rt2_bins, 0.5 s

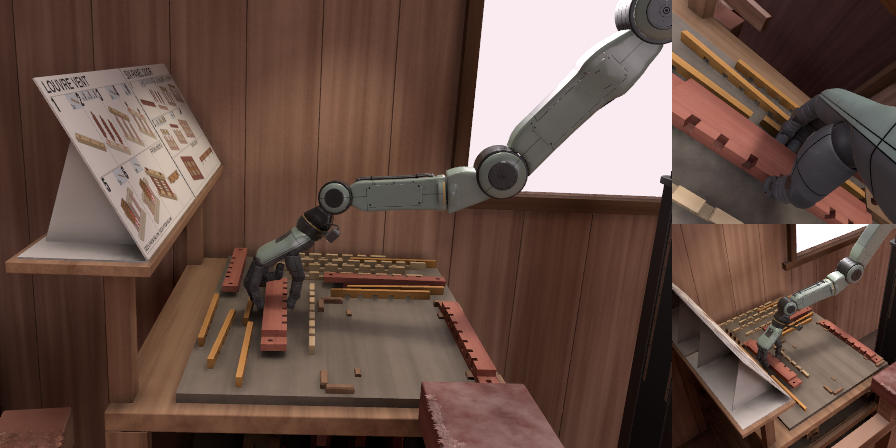R 780 -80 58, 0 0 -100, 100 1 0, 43, tips 20 25 149, 30 87 150, 9 87 150, -13 49 74. Base. Camera 764 1267 592, -8 -96 -26, -100 7 5

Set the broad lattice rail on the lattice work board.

0 83 171 147 128 128 126 194 128 129 128 128 128 128 128 128 128 128 129 124 128 128 128
